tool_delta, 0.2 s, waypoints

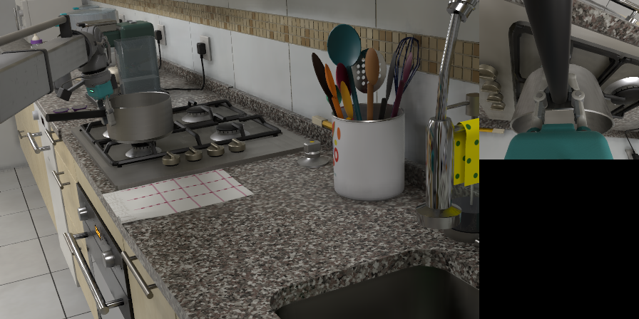R -350 380 1537, 10 99 10, -69 0 72, 17. Camera 486, -2 31 95, 100 8 0

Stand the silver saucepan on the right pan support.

R505501501499500500528
